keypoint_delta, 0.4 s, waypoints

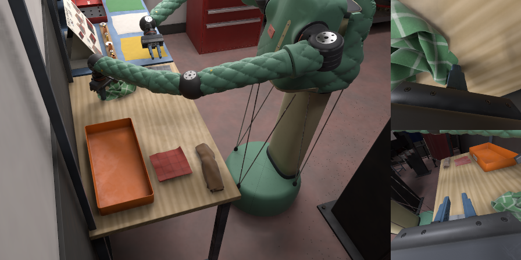R -148 1005 1491, 28 36 -89, -95 0 -31, 28. L -406 1147 1317, -1 100 0, -47 0 -88, 0. Base. Camera 2011, 4 72 70, 100 -5 0

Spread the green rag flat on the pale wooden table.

R500500500 L493501487501500500501500500 B500500500
